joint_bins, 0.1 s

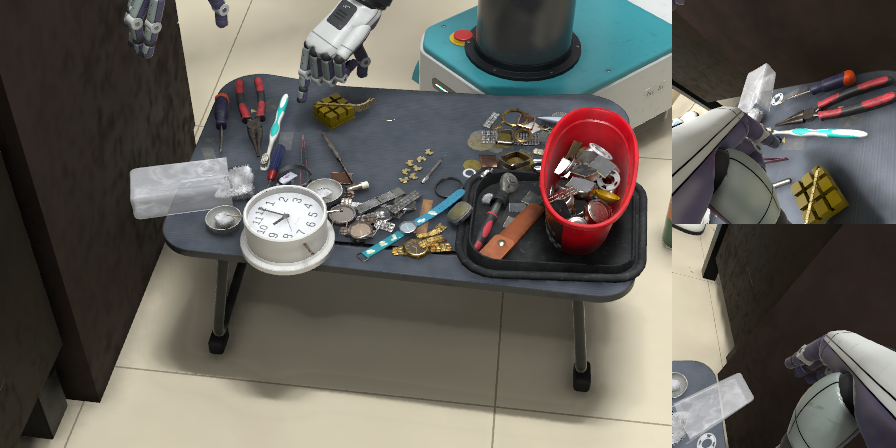R joints 97 14 -124 86 -143 55 -75, 624 2 232, 0 0 -100, 100 0 0, 93, tips 15 -10 122, 21 103 119, 4 105 123, -13 105 119, -28 101 98. L joints 8 12 -43 94 -27 -56 56, 406 17 66, 0 0 -100, -100 -1 0, 61, tips 15 7 122, 16 -102 119, 7 -37 87, -9 -31 78, -18 -32 70. Torso joints 158. Camera 1130 1099 984, -41 -61 -68, -81 58 -4

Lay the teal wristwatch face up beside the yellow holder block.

128 128 128 128 128 128 128 255 128 128 128 128 128 128 128 128 128 128 128 128 128 128 128 128 133 131 130 131 130 127 130 128 125 128 128 131 128 128 128 128 128 128 128 128 128 128 128
